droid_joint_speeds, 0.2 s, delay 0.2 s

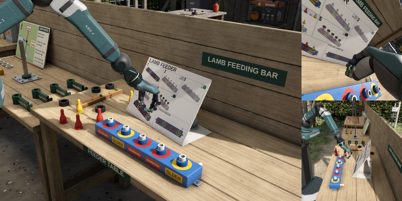R joints 16 48 94 1 0, 680 -156 150, 0 0 -100, 96 -27 0, 7, tips 15 33 124, 25 55 126, 6 56 125. Torso joints 768. Base. Camera 168 -1169 698, 42 81 -41, 89 -45 1

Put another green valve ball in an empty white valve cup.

[0.33, 0.17, -0.41, 0.25, 0.02, 1.00, 0.000, 0.000, 0.000, 0.000, 0.000, 0.000, 0.000, 0.000, 0.000, 0.000, 0.000, 0.000, 0.00]
